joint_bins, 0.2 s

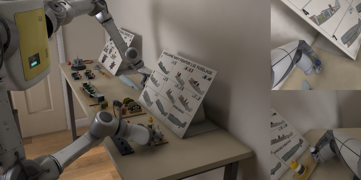R joints 12 16 -61 99 -44 -55 144, 546 48 29, 52 70 -50, 80 -60 0, 8, tips 16 33 134, 17 67 135, 7 48 68, -11 46 60. L joints 52 92 -109 96 -44 -8 146, 494 533 18, 0 0 -100, -100 4 0, 21, tips 14 -25 134, 17 -77 135, 7 -47 80, -11 -43 71. Torso joints 788. Base. Camera 561 -901 597, -10 92 -37, 100 10 -2

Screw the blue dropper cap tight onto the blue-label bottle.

128 128 128 128 128 128 128 0 128 128 128 128 128 128 128 128 128 128 128 128 128 128 128 128 128 128 128 37 128 126 128 128 130 128 128 128 128 128 128 128 128 128 128 128
